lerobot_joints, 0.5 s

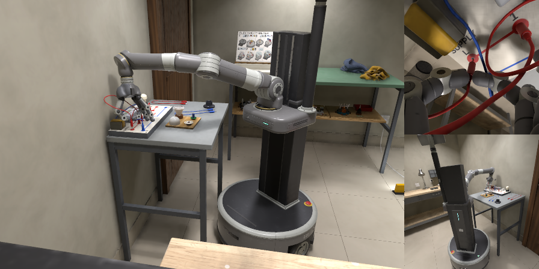R joints 1 66 -71 58 32 118 89, 700 -282 877, 9 23 -97, -100 5 -8, 3, tips 0 -16 160, 30 95 176, 0 11 161, -30 95 176. Torso joints 607. Base. Camera 1254 1045 1396, -54 -74 -39, -80 59 -1
{"j1.pos": 1.2, "j2.pos": 66.2, "j3.pos": -71.5, "j4.pos": 57.7, "j5.pos": 32.4, "j6.pos": 118.2, "j7.pos": 88.6, "grip.pos": 2, "thumb_x.pos": 0.0, "thumb_y.pos": -15.5, "thumb_z.pos": 159.6, "index_x.pos": 30.3, "index_y.pos": 94.9, "index_z.pos": 176.0, "middle_x.pos": 0.0, "middle_y.pos": 10.9, "middle_z.pos": 160.5, "ring_x.pos": -30.3, "ring_y.pos": 95.2, "ring_z.pos": 175.7, "t1.pos": 607.1, "forward.pos": 0.0, "left.pos": 0.0, "turn_left.pos": 0.0}

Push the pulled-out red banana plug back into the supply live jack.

{"j1.pos": 1.0, "j2.pos": 66.7, "j3.pos": -71.4, "j4.pos": 58.2, "j5.pos": 33.1, "j6.pos": 117.3, "j7.pos": 88.7, "grip.pos": 0, "thumb_x.pos": 0.0, "thumb_y.pos": 5.0, "thumb_z.pos": 144.8, "index_x.pos": 30.3, "index_y.pos": 95.6, "index_z.pos": 176.1, "middle_x.pos": 0.0, "middle_y.pos": -19.4, "middle_z.pos": 138.2, "ring_x.pos": -30.3, "ring_y.pos": 95.6, "ring_z.pos": 175.5, "t1.pos": 607.1, "forward.pos": 0.2, "left.pos": 0.0, "turn_left.pos": 0.0}
